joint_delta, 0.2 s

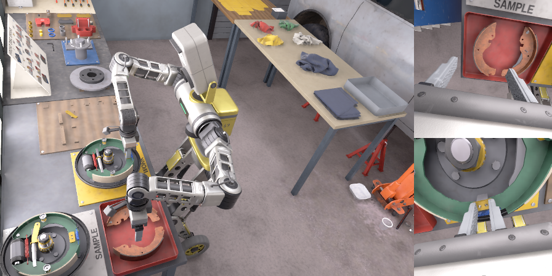R joints 107 7 -104 99 -74 76 87, 362 42 101, 0 0 -100, 2 -100 0, 21. L joints 126 72 -112 86 -80 103 9, 421 454 205, 0 0 -100, -7 -100 0, 90. Torso joints 363. Base. Camera 572 998 1165, -38 -62 -68, -91 36 18

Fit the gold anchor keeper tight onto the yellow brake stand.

R506504506502506507494500 L502500501500500502500500 B500500500
